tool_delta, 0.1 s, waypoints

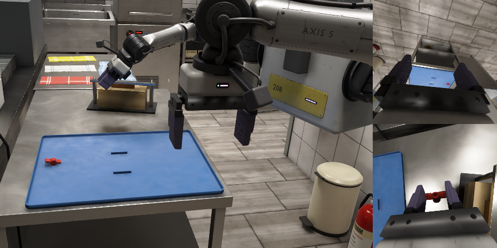R -273 419 1351, -65 74 -18, -26 1 97, 43. L 49 236 527, -2 100 1, -96 -1 -26, 94. Base. Camera 1415, 2 39 92, 100 -6 0

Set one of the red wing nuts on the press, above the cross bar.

R477522460521522481490 L500500500 B500500500
